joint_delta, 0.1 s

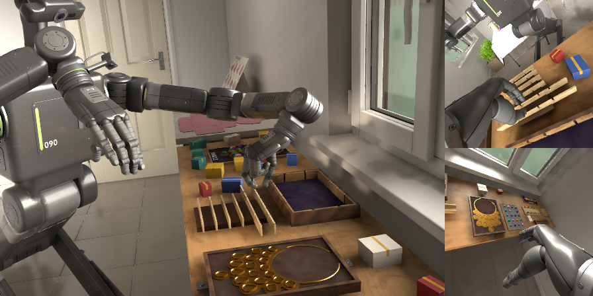R joints 103 40 -67 117 -112 101 -110, 487 -132 256, -1 0 -100, 100 0 -1, 96, tips 15 -12 123, 21 106 124, 4 106 125, -13 107 122, -28 104 102. L joints 85 34 -66 53 110 -112 -108, 535 255 85, -5 -5 -100, 68 73 -7, 13, tips 15 -33 125, 24 -61 125, 6 -61 125, -10 -40 66, -22 -39 60. Torso joints 190. Base. Camera 1087 -566 466, -60 75 -28, 79 61 -8

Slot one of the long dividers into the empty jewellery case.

L505494459482511518463499t500500500i500500500m500501499r499500500l500500500 B500500500
